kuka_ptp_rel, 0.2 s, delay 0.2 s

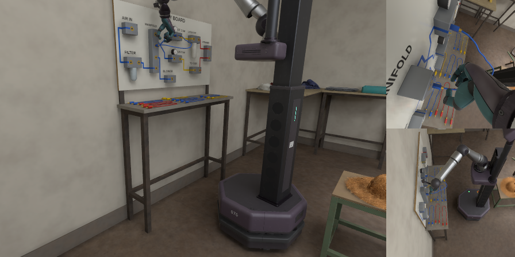R joints -29 45 25 66 -40 80 158, 551 350 1147, 30 33 -90, -3 -94 -35, 10, tips 18 29 107, 18 65 107, 6 44 74, -10 40 66, -22 39 60. Torso joints 811. Base. Camera -670 1207 996, 71 -66 -25, -67 -74 2

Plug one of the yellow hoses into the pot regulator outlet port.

PTP_REL {A1 6.13, A2 -8.29, A3 3.45, A4 7.71, A5 1.81, A6 -3.29, A7 -6.65}
GRIP(10.1)
SET_torso({t1 0.9})
